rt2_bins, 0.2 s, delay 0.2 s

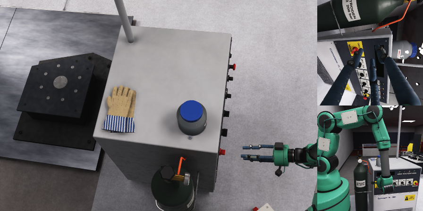R 480 -168 927, 67 68 -29, -25 58 78, 46. Camera 179 316 2698, 39 -15 -91, -57 -81 -11

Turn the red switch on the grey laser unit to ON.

0 140 125 93 160 130 125 163
